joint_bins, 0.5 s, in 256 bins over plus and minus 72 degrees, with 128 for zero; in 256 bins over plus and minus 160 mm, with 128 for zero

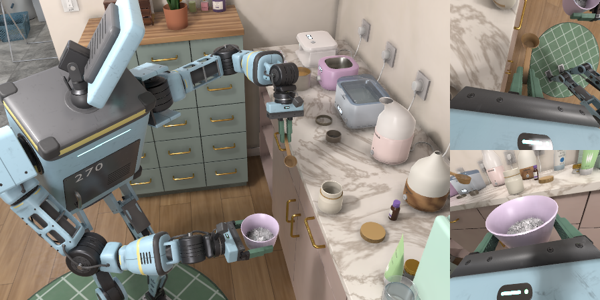R joints 55 -10 -41 73 -119 28 -49, 554 220 858, 43 89 -14, 90 -43 1, 100. L joints 128 96 -91 109 -78 82 -21, 417 492 994, 26 -24 -93, -58 -81 5, 11. Torso joints 402. Camera 1103 -377 1792, -60 53 -60, 69 72 -6

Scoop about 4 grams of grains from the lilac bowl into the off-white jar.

128 128 128 128 128 128 128 219 125 92 133 129 121 147 172 18 128
